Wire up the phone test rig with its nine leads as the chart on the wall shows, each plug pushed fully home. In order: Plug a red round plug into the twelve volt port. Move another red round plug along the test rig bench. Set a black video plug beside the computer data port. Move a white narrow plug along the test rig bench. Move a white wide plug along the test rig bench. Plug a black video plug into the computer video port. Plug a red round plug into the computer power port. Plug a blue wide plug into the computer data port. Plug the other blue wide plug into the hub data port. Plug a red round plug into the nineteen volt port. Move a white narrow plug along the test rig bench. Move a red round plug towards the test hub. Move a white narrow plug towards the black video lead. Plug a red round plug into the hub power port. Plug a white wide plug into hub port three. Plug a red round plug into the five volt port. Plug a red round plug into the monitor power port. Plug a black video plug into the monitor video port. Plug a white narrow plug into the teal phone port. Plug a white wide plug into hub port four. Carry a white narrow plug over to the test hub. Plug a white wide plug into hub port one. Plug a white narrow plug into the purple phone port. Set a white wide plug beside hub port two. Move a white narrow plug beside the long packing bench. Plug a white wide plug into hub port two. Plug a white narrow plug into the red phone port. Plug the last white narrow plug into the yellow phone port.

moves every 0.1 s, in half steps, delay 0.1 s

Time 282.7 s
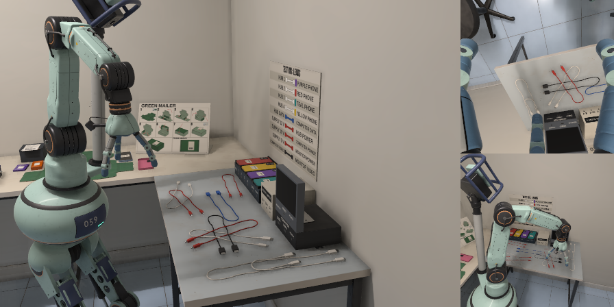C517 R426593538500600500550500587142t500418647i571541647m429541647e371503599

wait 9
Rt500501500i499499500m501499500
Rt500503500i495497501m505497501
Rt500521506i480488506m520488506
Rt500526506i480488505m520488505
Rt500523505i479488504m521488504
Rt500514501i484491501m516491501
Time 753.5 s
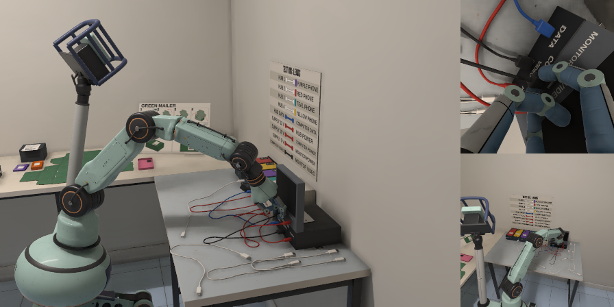C517 R540653573545588517585452524023t500528601i515501640m484502641e432580589

R509500501505500496500
R508502503489500492500
R505502506477500491500
R505502506473500490500
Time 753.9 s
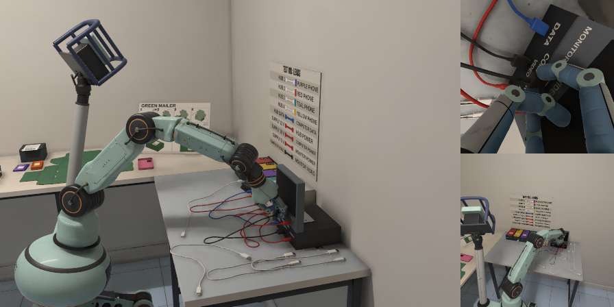C517 R541653573548586516583450524023t500528601i516500640m485501640e431578590

R507500505482500494500
R508500503494500498500
R508500503507500500500
R507500500516500502500
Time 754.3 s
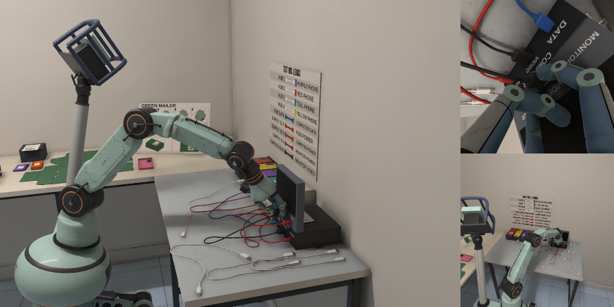C517 R541653573551586508581449529023t500528601i515499640m484499640e430577592

R507502500513500502500
hold
hold
R500502500
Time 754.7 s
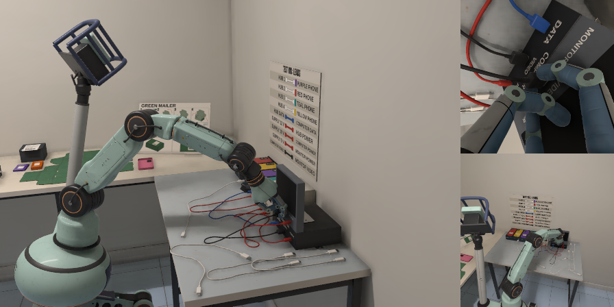C517 R541653573550586514582448525023t500528601i515499640m485499640e431578590

R496502499
hold
hold
hold
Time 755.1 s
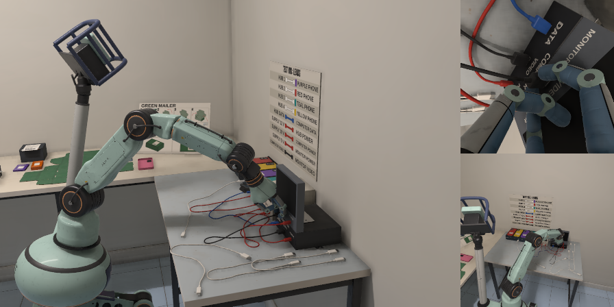C517 R541653573550586514582448525023t500528601i515501641m485501640e430577590

Rt500500501i507506498m493505498
Ri506506498m494506498
Rt500500501i506507498m494507498
Rt500500499i510508502m490509502
Rt500500498i505506505m495506505
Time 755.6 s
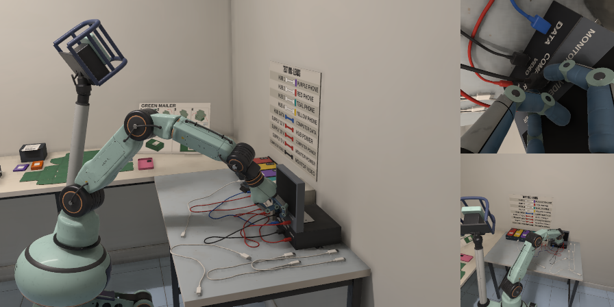C517 R541653573550586514582448525033t500528602i521508638m479508638e430577590

Ri499502504m501502504
Ri497500503m509500502
Rt500500501i499500503m511501502
Rm511501501
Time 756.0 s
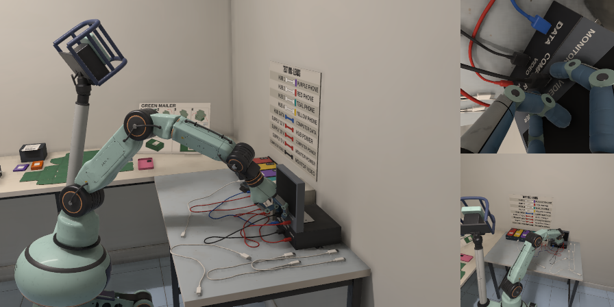C517 R541653573550585514582448525035t500528600i523512643m480510642e430577590

Rt500500502m505502503
Rm496505504
Rm487506504
R499502502m485505502
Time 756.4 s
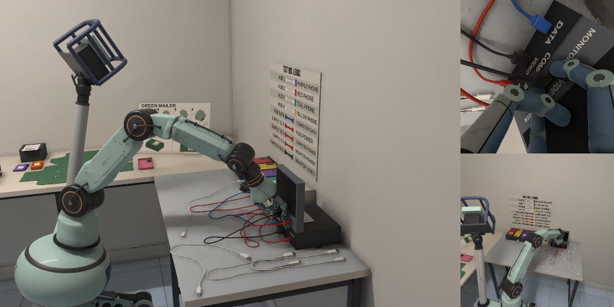C517 R541653573550586514582448525035t500528602i525512645m483511646e430577590

R496500499500500503500m488502500
R487498498500502507500m491502498
R476498495497504510500m494502497
R471496496497506515500i499501500m503501499
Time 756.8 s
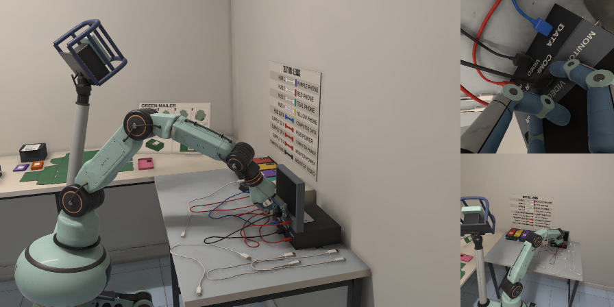C517 R538653573547587513584451524043t500528602i525512645m470513646e429576591

R473498496498506513500i499501501m506500501
R482498497499502509500m507499502
R491498499i499500501m505499501
hold
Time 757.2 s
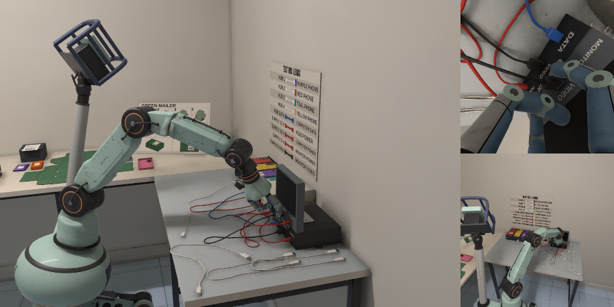C517 R533652572541591511588458522040t500528602i524513646m475513646e428575591

hold
Ri491495500m509495500
Ri492496501m508496501
Ri491495500m508496501
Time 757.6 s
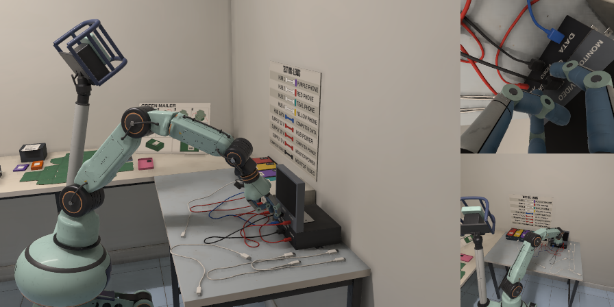C517 R533652572540591511588458523033t500528602i520511647m480511647e428575591

Ri490494498m510495499
Ri489493497m511494497
Ri491495497m510494497
hold
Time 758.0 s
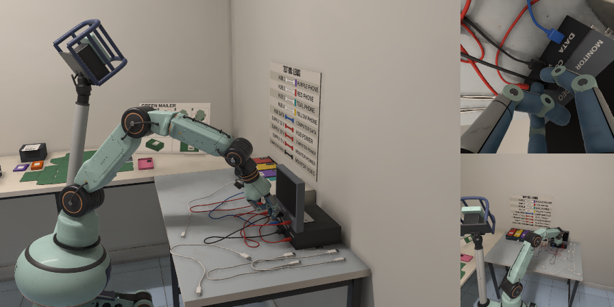C517 R533652572540591511588458523016t500528602i508504645m491506646e428575591

hold
hold
R500500500t500500499
R504502501t500500498
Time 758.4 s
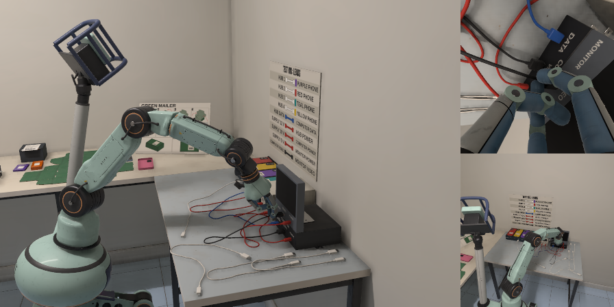C517 R533652572540591511588458522015t500528602i508503646m492505646e428575591

R509502501
R510504500
R510504500
R512504501t500500501
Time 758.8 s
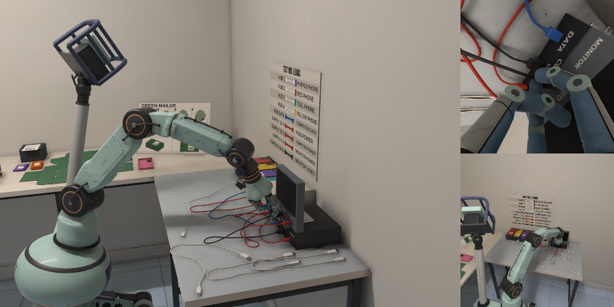C517 R535653572540591511588458522013t500528600i508500645m493501645e429577591

R512502501
R513500502t500500502
R512500504i496503500m506505499
R514500505i492508500m509509499
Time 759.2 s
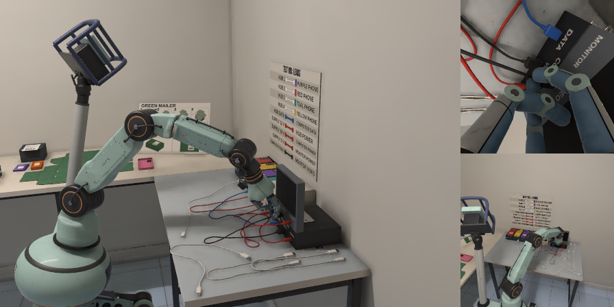C517 R536653572540591511588459523013t500528602i508497644m493497644e431578590

R517500504t500500498i490511500m509511498
R502502501500500500500i490510500
Ri489510499m510510497
Ri489510497m513508495
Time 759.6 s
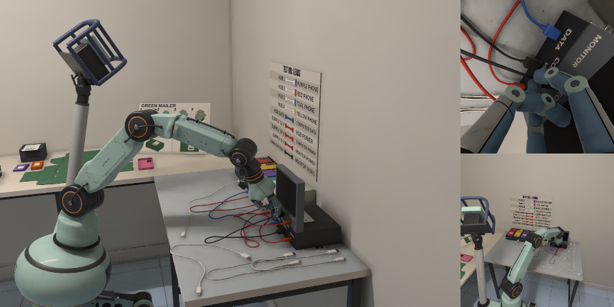C517 R536653572540591511588459523012t500528600i505502646m492502646e431578591

Ri491507496m517506493
Rt500500501i491506495m520504492
Ri490506494m520503491
Rt500500502i487505493m520503491
R503500502i484505492m520503490
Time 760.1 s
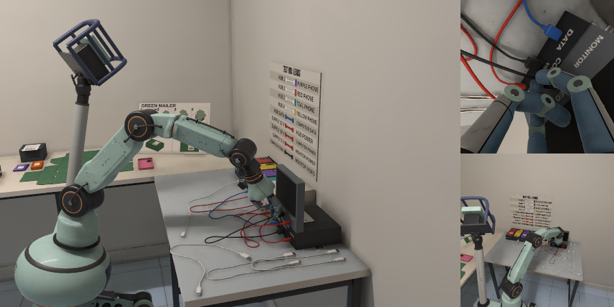C517 R536653572540591511588459523012t500528601i507503645m494503645e431578590

R499500502500500497500i480504492m520502490
R497502500t500500498i483502494m520502490
Ri491499498m513500494
Ri495498498m505498497
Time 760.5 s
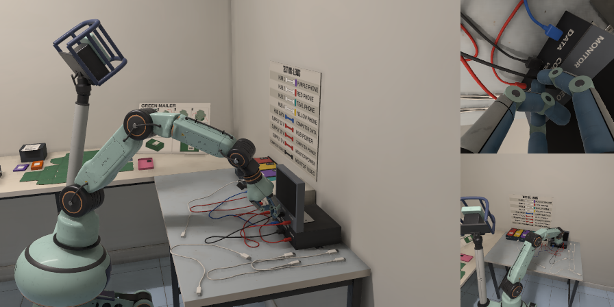C517 R535653572541591510588458523013t500528601i507506646m497505645e430577591

Ri496497498m501498499
Rm500499500
R500500500t500500501
Ri496499498
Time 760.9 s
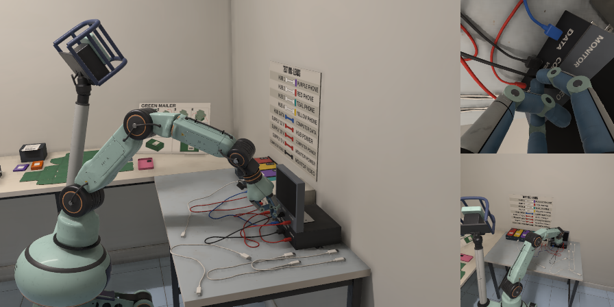C517 R536652572541591510588458523012t500528601i508503646m495503644e430577591

Rt500500502
hold
hold
Rt500500498i507505500m492505502
